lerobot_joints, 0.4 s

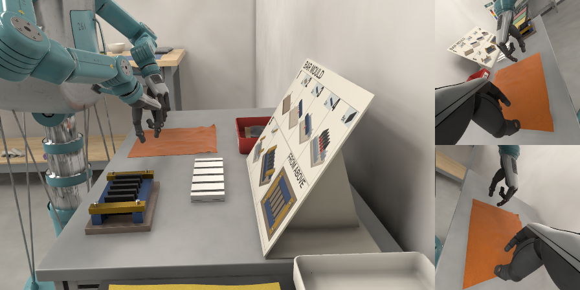R joints 41 60 -81 128 27 -43 30, 313 -153 53, -1 0 -100, 64 77 -1, 20, tips 15 22 125, 15 71 125, 6 43 74. L joints 46 41 -87 124 21 -56 40, 314 51 53, 0 0 -100, -62 79 0, 20, tips 15 -23 124, 15 -72 125, 7 -43 74. Torso joints 371. Base. Camera 508 -1170 383, 0 94 -34, 100 -1 -3
{"right_j1.pos": 40.6, "right_j2.pos": 60.2, "right_j3.pos": -81.4, "right_j4.pos": 128.0, "right_j5.pos": 27.0, "right_j6.pos": -43.4, "right_j7.pos": 30.5, "right_grip.pos": 21, "right_thumb_x.pos": 14.9, "right_thumb_y.pos": 21.9, "right_thumb_z.pos": 124.7, "right_index_x.pos": 15.2, "right_index_y.pos": 71.5, "right_index_z.pos": 125.3, "right_middle_x.pos": 6.3, "right_middle_y.pos": 43.3, "right_middle_z.pos": 73.8, "left_j1.pos": 46.1, "left_j2.pos": 40.5, "left_j3.pos": -87.5, "left_j4.pos": 124.1, "left_j5.pos": 20.6, "left_j6.pos": -56.5, "left_j7.pos": 39.9, "left_grip.pos": 21, "left_thumb_x.pos": 15.0, "left_thumb_y.pos": -22.5, "left_thumb_z.pos": 123.8, "left_index_x.pos": 15.4, "left_index_y.pos": -72.0, "left_index_z.pos": 125.3, "left_middle_x.pos": 6.5, "left_middle_y.pos": -43.3, "left_middle_z.pos": 74.4, "t1.pos": 371.4, "forward.pos": 0.0, "left.pos": 0.0, "turn_left.pos": 0.0}

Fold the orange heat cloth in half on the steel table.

{"right_j1.pos": 35.2, "right_j2.pos": 57.0, "right_j3.pos": -75.4, "right_j4.pos": 128.5, "right_j5.pos": 17.0, "right_j6.pos": -52.9, "right_j7.pos": 46.3, "right_grip.pos": 22, "right_thumb_x.pos": 15.7, "right_thumb_y.pos": 21.7, "right_thumb_z.pos": 124.0, "right_index_x.pos": 15.1, "right_index_y.pos": 71.6, "right_index_z.pos": 125.3, "right_middle_x.pos": 6.3, "right_middle_y.pos": 43.5, "right_middle_z.pos": 73.0, "left_j1.pos": 42.5, "left_j2.pos": 38.1, "left_j3.pos": -83.7, "left_j4.pos": 123.8, "left_j5.pos": 13.1, "left_j6.pos": -65.7, "left_j7.pos": 53.1, "left_grip.pos": 21, "left_thumb_x.pos": 15.2, "left_thumb_y.pos": -22.3, "left_thumb_z.pos": 123.9, "left_index_x.pos": 15.4, "left_index_y.pos": -72.1, "left_index_z.pos": 125.3, "left_middle_x.pos": 6.5, "left_middle_y.pos": -43.3, "left_middle_z.pos": 74.5, "t1.pos": 370.8, "forward.pos": 0.1, "left.pos": 0.0, "turn_left.pos": 0.0}
